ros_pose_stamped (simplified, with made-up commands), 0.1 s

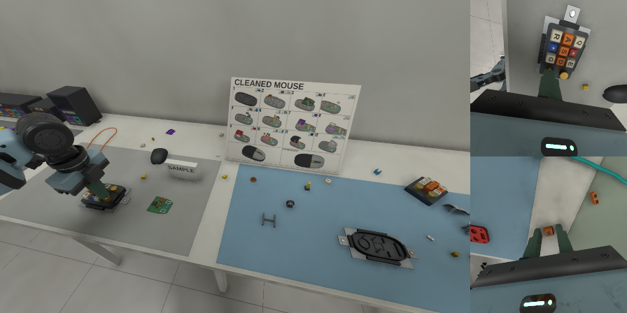R 281 -775 10, 1 0 -100, 30 -95 0, 29. L 492 380 54, 0 -1 -100, 98 -18 0, 0. Base. Head 0 43. Camera 214 1 459, 73 0 -68, 0 -100 0
right_pose: {position: {x: 0.2808, y: -0.7745, z: 0.0101}, orientation: {x: -0.988, y: -0.153, z: -0.007, w: 0.001}}
right_gripper: {position: 0.0290}
left_pose: {position: {x: 0.4922, y: 0.3800, z: 0.0544}, orientation: {x: 0.768, y: 0.640, z: -0.004, w: 0.002}}
left_gripper: {position: 0.0000}
base: {forward: 0.0000, left: 0.0000, turn_left: 0.000}
head: {pan: -0.001, tilt: 0.751}

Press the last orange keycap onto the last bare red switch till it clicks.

right_pose: {position: {x: 0.2809, y: -0.7749, z: 0.0043}, orientation: {x: -0.988, y: -0.152, z: -0.007, w: 0.000}}
right_gripper: {position: 0.0291}
left_pose: {position: {x: 0.4921, y: 0.3796, z: 0.0497}, orientation: {x: 0.768, y: 0.640, z: -0.003, w: 0.001}}
head: {pan: -0.001, tilt: 0.750}
